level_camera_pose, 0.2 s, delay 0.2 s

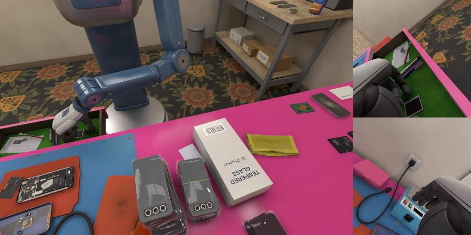R -418 305 160, 2 100 -10, 27 -10 -96, 136, tips 21 -16 175, 30 148 177, 6 149 178, -18 150 173, -40 147 146. L -451 641 470, -3 100 -1, 96 3 27, 28, tips 23 -32 155, 23 -101 156, 9 -62 106, -14 -57 94, -30 -56 84. Camera 1327, -1 75 67, 100 1 0
R396576290502600490527490404136t500500500i500500500m500500500r500500500l500500500 L387660367497600499596503527028t500500500i500500500m500500500r500500500l500500500

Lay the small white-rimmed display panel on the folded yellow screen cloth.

L387661367496600499596504527018t501493500i501506500l501500501
